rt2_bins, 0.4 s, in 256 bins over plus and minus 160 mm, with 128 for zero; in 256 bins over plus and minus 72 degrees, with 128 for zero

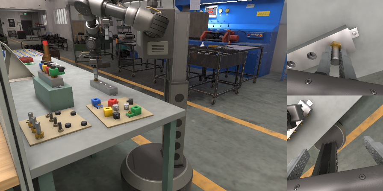R 335 -194 1163, 0 0 -100, 0 -100 0, 110. L 417 -46 922, 0 0 -100, -9 -100 0, 16. Base. Camera 269 1306 1253, -12 -94 -33, -99 13 0

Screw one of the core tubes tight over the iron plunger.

0 128 128 128 128 128 128 0 128 128 128 128 128 189 195 128 128 128
